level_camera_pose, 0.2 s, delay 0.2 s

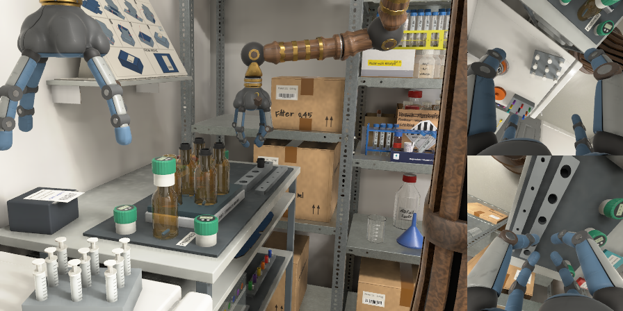R 64 267 1433, 0 100 0, -78 0 62, 40, tips 0 -30 179, 30 0 179, 0 30 179, -30 0 179. L -253 106 668, 0 100 0, 50 0 87, 195, tips 0 110 179, 110 0 179, 0 -110 179, -110 0 179. Base. Camera 398, 0 22 98, 100 -1 0
R516567608500600500422500562040t500500500i500500500m500500500r500500500 L437527417500600500550500587195t500500500i500500500m500500500r500500500 B500500500

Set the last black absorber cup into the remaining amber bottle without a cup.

R524573615500600501422500562040i499500500
